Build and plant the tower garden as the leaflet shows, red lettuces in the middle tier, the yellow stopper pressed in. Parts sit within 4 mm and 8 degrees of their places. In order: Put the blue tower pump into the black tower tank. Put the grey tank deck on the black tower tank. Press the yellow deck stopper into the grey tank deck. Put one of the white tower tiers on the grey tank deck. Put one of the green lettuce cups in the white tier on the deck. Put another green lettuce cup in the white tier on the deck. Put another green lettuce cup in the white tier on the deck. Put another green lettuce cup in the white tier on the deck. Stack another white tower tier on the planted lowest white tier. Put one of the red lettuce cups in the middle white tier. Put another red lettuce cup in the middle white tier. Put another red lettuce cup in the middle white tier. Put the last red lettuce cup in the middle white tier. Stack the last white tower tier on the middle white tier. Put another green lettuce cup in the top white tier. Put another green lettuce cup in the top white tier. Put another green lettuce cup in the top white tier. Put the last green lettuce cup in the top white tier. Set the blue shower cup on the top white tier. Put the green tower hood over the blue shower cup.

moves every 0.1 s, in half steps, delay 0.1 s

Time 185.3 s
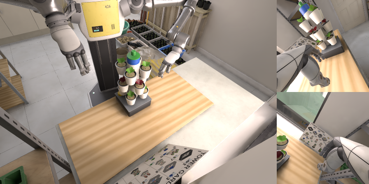C549 R450590355500600501557500418026t515529634i525572636m507572636r489544571e348539400 L546662431489598484556520580067t512491634i526407636m507407635r489456571e590584536

hold
hold
hold
hold
hold
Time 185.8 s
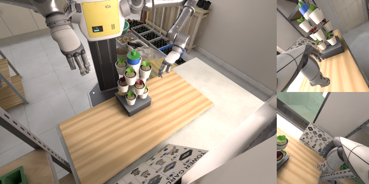C549 R450590355500600501557500418026t515529634i525572636m507572636r489544571e348539400 L546662431489598484556520580067t512491634i526407636m507407635r489456571e590584536

hold
hold
hold
hold
hold
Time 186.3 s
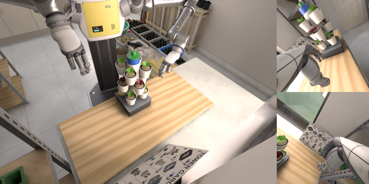C549 R450590355500600500557500418026t515529634i525572636m507572636r489544571e348539400 L546662431489598484556520580067t512491634i526407636m507407635r489456571e590584536

done
